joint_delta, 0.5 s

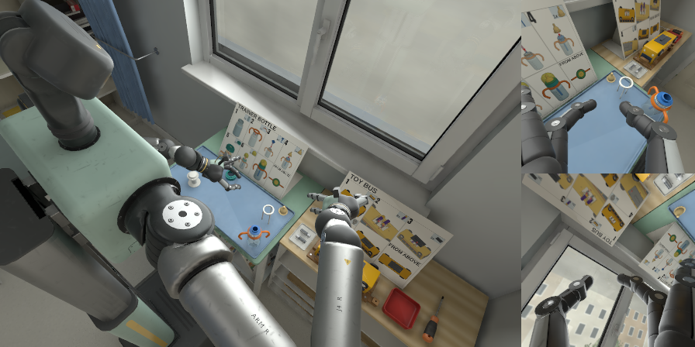R joints 73 104 -82 136 -28 -20 -26, 512 -389 456, 80 14 -58, -48 73 -48, 34, tips 0 -31 144, 23 100 131, 0 20 145, -23 100 131. L joints 5 36 -46 119 -17 -39 127, 458 1 217, 55 -57 -61, -72 -70 1, 33, tips 0 26 145, 23 -103 128, 0 -25 147, -23 -103 128. Torso joints 850. Base. Camera -16 -467 1139, 49 37 -79, 67 -74 7

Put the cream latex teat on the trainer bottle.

R450386459412536571999502t500504500i500503497m500505501r500503498 L501503502501496502503499t500500500i500501501m500500500r500501501 B500500500
